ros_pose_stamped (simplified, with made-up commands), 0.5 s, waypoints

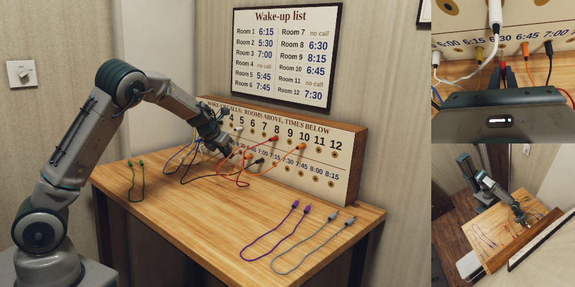R 693 -169 68, 61 -20 -76, -31 -95 0, 13. Camera -378 -719 497, 83 47 -31, 49 -87 2
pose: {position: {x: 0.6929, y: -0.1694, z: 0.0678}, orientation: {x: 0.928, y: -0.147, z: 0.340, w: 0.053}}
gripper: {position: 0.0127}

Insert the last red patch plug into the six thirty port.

pose: {position: {x: 0.7165, y: -0.1775, z: 0.0683}, orientation: {x: 0.928, y: -0.141, z: 0.342, w: 0.051}}
gripper: {position: 0.0000}
